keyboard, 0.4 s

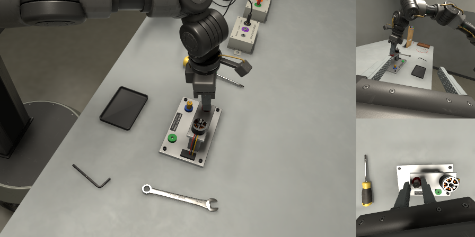R 131 601 507, 20 98 0, -13 3 -99, 26. L 8 485 831, -8 7 -99, -100 4 8, 110. Camera 1554, 8 80 59, 100 -10 0

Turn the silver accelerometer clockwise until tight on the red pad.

R> a1 k11 q50
